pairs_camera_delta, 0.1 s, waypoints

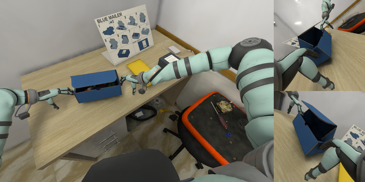R -54 -17 611, -31 59 74, -75 -63 19, 81, tips 13 -10 103, 18 77 106, 3 90 105. L -363 49 557, 23 48 85, -68 71 -21, 81, tips 13 11 103, 18 -91 103, 4 -90 105. Base. Head -12 47. Camera 572, 3 -56 -82

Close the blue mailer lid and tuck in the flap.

R: position x=+0 y=+18 z=+9 rotation rx=+4.0 ry=-2.4 rz=+0.0 thumb thumb_x=+0 thumb_y=+0 thumb_z=+0 index index_x=+3 index_y=+4 index_z=+0 middle middle_x=+0 middle_y=+0 middle_z=+0 | L: position x=+5 y=+20 z=+5 rotation rx=+3.5 ry=-1.0 rz=+0.2 thumb thumb_x=+0 thumb_y=+0 thumb_z=+0 index index_x=+2 index_y=-7 index_z=-3 middle middle_x=-1 middle_y=+0 middle_z=+1 | base forward=+0 left=+0 turn_left=+0.0 | head pan=+0.6 tilt=-0.3
